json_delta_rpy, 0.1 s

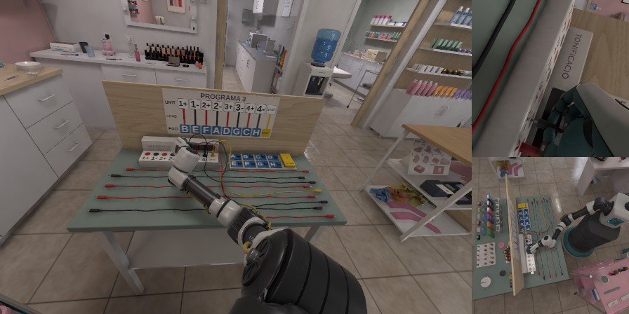R 558 -619 67, 9 -89 -44, 100 10 0, 0, tips 18 36 106, 19 56 109, 7 45 62, -10 43 56, -22 41 51. Base. Head -62 34. Camera 95 -83 574, 31 -73 -61, -88 -46 11

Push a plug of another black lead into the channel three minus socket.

{"arm": {"thumb": {"thumb_x": 0.4, "thumb_y": 2.6, "thumb_z": -2.5}, "index": {"index_x": 0.5, "index_y": -2.0, "index_z": -3.0}}}
